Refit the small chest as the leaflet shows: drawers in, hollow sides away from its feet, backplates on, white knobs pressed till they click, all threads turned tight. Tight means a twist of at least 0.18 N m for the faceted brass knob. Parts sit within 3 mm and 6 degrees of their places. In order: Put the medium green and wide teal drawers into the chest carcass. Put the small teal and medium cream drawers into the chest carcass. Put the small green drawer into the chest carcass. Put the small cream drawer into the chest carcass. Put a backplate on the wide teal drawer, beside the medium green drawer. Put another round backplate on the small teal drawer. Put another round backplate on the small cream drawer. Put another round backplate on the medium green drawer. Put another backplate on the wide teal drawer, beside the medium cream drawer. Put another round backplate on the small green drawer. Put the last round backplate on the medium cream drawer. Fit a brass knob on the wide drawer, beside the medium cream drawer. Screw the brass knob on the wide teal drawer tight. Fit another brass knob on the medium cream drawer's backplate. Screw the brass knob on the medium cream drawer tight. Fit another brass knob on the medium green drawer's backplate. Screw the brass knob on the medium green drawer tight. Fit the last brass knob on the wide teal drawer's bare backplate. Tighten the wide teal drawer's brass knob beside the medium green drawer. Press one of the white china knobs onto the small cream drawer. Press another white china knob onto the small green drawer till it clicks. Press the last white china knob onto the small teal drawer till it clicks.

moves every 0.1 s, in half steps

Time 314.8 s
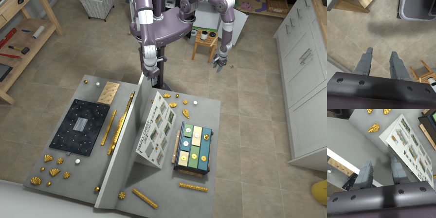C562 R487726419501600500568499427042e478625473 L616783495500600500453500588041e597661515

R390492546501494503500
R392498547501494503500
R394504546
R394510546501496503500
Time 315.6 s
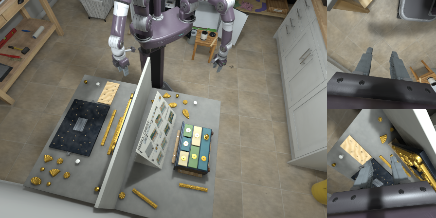C562 R444730437501600499574499432042e462623483 L616783495500600500453500588041e597662515

R396528547
R398532548501496503500
R398536548501494503500
R399540549
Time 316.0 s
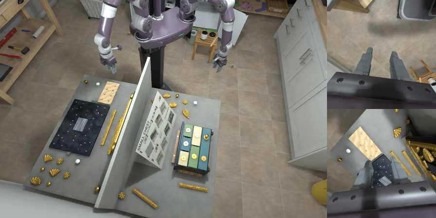C562 R423736447501600500576499435042e451626482 L616783495500600500453500588041e597662515

R402544546501496503500
R403546547501496503500
R406550547501496503500
R409554546501496503500
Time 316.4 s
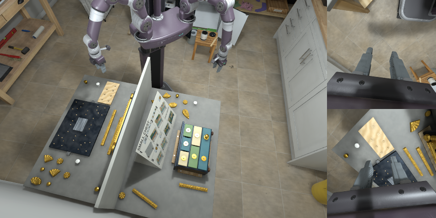C562 R403746455501600500578499437042e436634482 L616783495500600500453500588041e597662515

R411560545501496503500
R413564544501496503500
R415568543
R418570543501498503500
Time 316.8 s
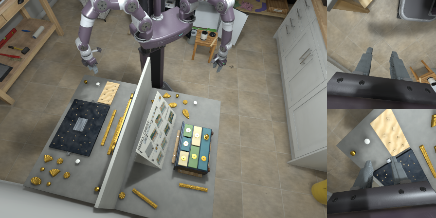C562 R385759464501600500579499439042e421646483 L616783495500600500453500588041e597662515

R424574541501498503500
R426578541501498503500
R429582540501498503500
R430584538
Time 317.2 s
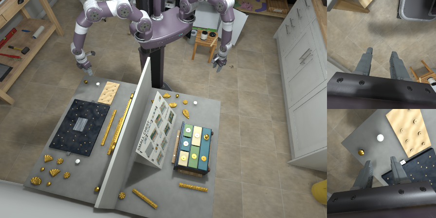C562 R369775471501600500580499440042e408662486 L616783495500600500453500588041e597662515

R433584538501498503500
R437588536
R440590535
R443592533
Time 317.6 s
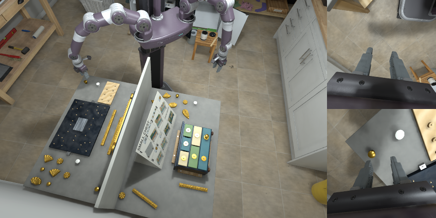C562 R357791478501600500581499441042e400684490 L616783495500600500453500588041e597662515

R455582526
R468568520
R484540511
hold
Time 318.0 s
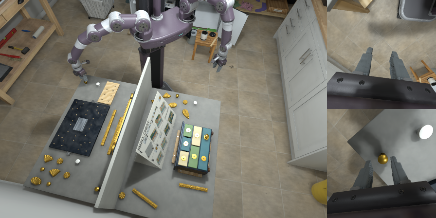C562 R348808482501600500581499441042e398703493 L616783495500600500453500588041e597662515

hold
hold
R504516498500504500500
R506532494500506500500
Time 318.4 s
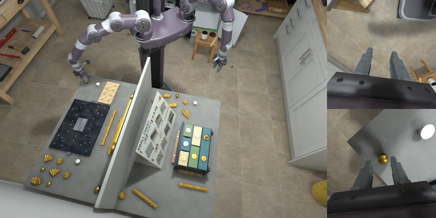C562 R348809482500600500580500440042e398704493 L616783495500600500453500588041e597662515

R507538497500506500500
R503530499
R502518501
hold
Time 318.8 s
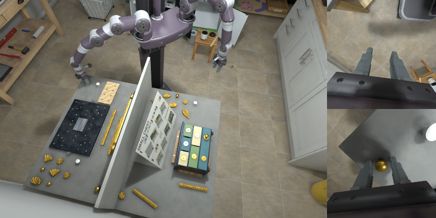C562 R349816481501600500578500438042e399712493 L616783495500600500453500588041e597662515

R502498501
hold
R502498501499500502460
R502498501500500500460
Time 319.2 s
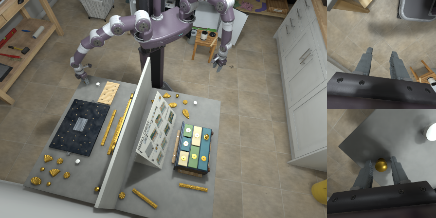C562 R349816481500600500578500438035e399711493 L616783495500600500453500588041e597662515

R502498501500500500465
hold
R502492501500498500500
R504468498500490500500 L499500502
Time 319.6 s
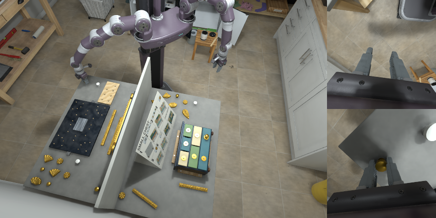C562 R349816481500600500579500438026e399711493 L616783495500600500453500588041e597662515

R505438496500478500500 L496502502
R506410499500454500500 L496502502
R504396505501434498500
R500398504501428498500 L502500501
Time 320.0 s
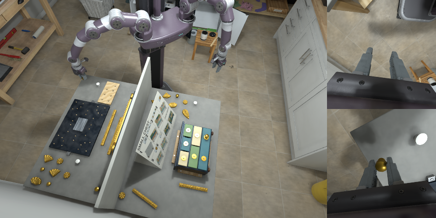C562 R350800481499600500593501464026e398693493 L615783496500600500453500588041e596662515

R498414503501434498500
R498448503501458498500
hold
hold
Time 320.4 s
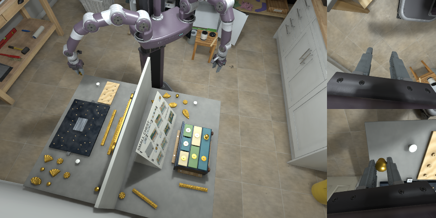C562 R349788481500600500600500495026e398683493 L615783496500600500453500588041e596662515

hold
hold
hold
R503496502
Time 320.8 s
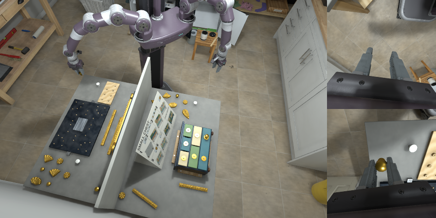C562 R349788481500600500600500495026e398683493 L615783496500600500453500588041e596662515

R504498500
R503498502
hold
hold
hold
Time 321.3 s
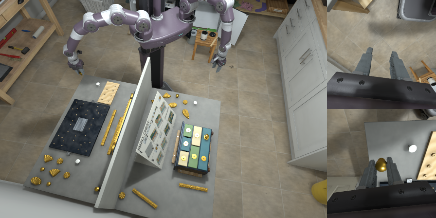C562 R349788482500600500600500495026e399683493 L615783495500600500453500588041e596662515

B503503504
B511511516
B520521530
B525526537
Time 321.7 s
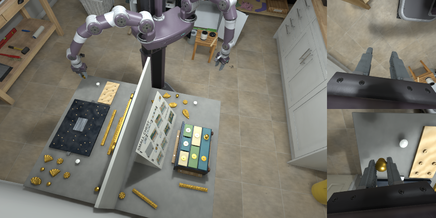C562 R360789472501600500600499500026e407683487 L624782501501600500448501586041e604662518

B521522530
B512512517
B510508514
B519512526
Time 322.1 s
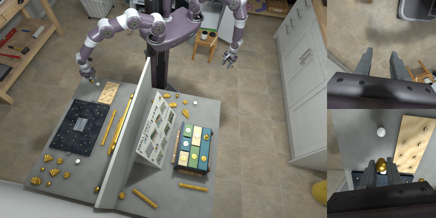C562 R375788461500600500600500507026e420683479 L637783507500600500443500582041e615661523

B527518538
B527518537
B519512524
B513505515
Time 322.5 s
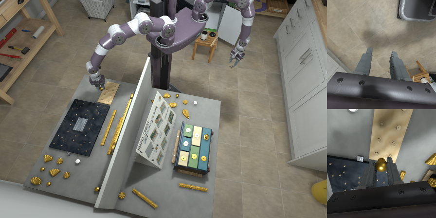C562 R397787444499600501599501515026e439682467 L654785513499600500436499577041e628662529

B518502521
B528503533
B531504537
B523503527
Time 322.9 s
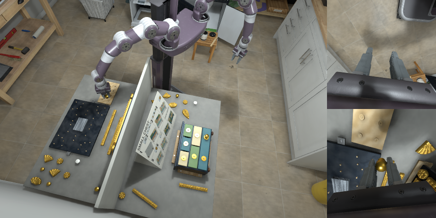C562 R410789426501600501597499524026e453683454 L660782518501600500430500571041e637662530

B514502515
B515501516
B523500526
B526500530
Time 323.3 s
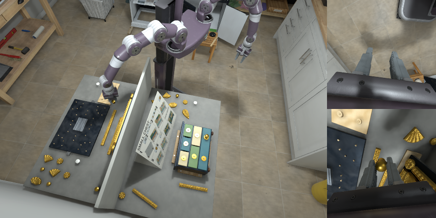C562 R421788418501600500596500529026e464683444 L667783521500600499426501567041e643661532

B517500520
hold
hold
hold
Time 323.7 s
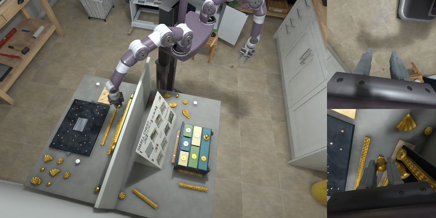C562 R431788410500600501595500532026e471683439 L672783521500600500424500565041e647662533

hold
hold
hold
hold
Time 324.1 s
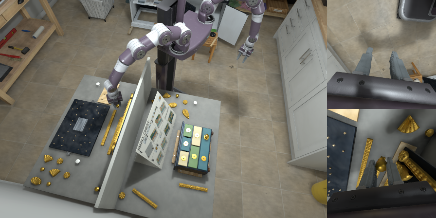C562 R430788410500600501595500532026e471683439 L671783522500600500424500565041e647662533

hold
hold
hold
R501462504
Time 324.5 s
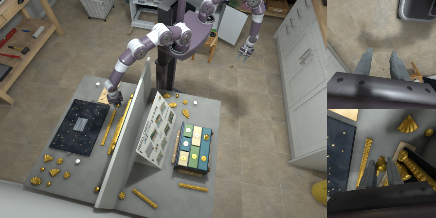C562 R430788410500600501595499532026e471683439 L671783522500600500424500565041e647662533

R503424505500498500500
R508396504500494500500
R515388507502492499500
R521382505502488499500
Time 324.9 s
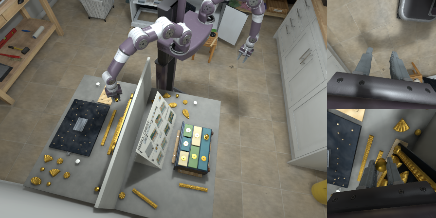C562 R431767411499600500593500536026e474667441 L671783522500600500424500565041e647662533

R524384503502484499500
R533388498500480497500
R542390497500476497500
R554394493502470499500
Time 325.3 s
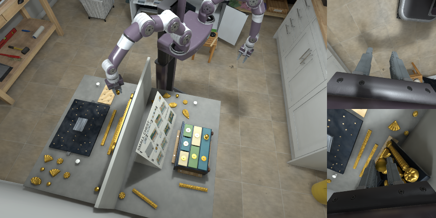C562 R438744410500600500587500550026e483649444 L671783522500600500424500565041e647662533

R565400491502464499500
R577412484502458499500
R588424482500452497500
R595438479500446497500
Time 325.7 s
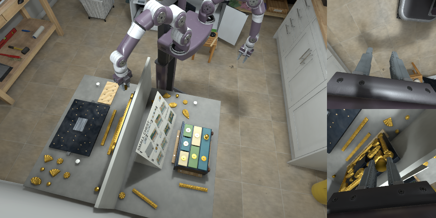C562 R452729407499600501570500571026e496635447 L671783522500600500424500565041e647662533

R603450476500442497500
R609464474499440498500
R612474471499438498500
R611484470502438499500
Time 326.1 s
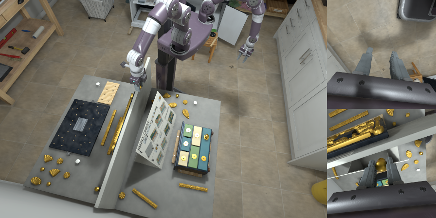C562 R477720400499600500529500596026e509627449 L671783522500600500424500565041e647662533

R613492469502436499500
R613500469500436497500
R612506467499438498500
R610512468499438498500
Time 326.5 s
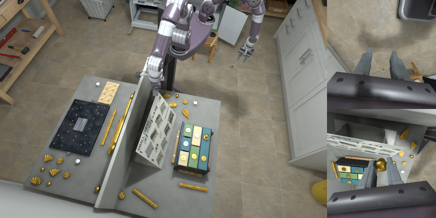C562 R500721393499600501485499599026e519625447 L671783522500600500424500565041e647662533

R610516465499438498500
R609520467500440497500
R608524465500440497500
R605530464499440498500
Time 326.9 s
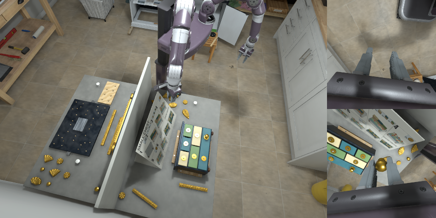C562 R522726385499600501445499583026e528627442 L671783522500600500424500565041e647662533

R604536463499442498500
R601540462499442498500
R598546462498444497500
R595552461498446497500
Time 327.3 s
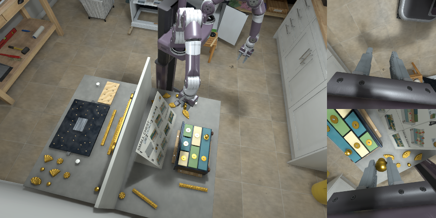C562 R542735377499600501416499555026e537634433 L671783522500600500424500565041e647662533

R590558461499448498500
R581566459499450498500
R573576458499454498500
R563584457497462500500
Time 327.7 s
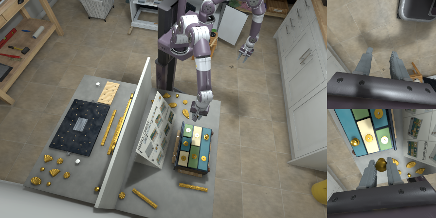C562 R559750368499600501403499523026e546647422 L671783522500600500424500565041e647662533

R553592457497466500500
R540598459496472498500
R530600464498478497500
R516590471497486500500
